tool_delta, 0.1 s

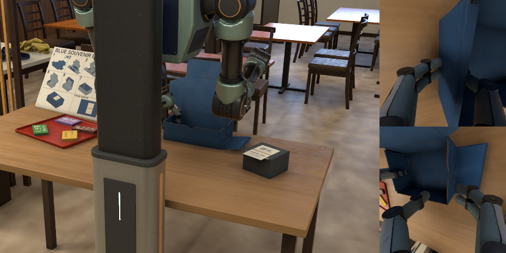R 173 569 1815, -36 90 24, 85 42 -32, 46, tips 0 -32 145, 12 31 147, -12 31 146. L -54 688 1935, 31 95 -4, 87 -30 -39, 13, tips 0 22 143, 12 -8 144, -12 -8 144. Base. Camera 715, 1 33 94, 100 -3 0

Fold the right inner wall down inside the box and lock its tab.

R501500501500500500501t500499499i500500500m500501500 L499500508500499500488t500477491i500516493m500516493 B500500500
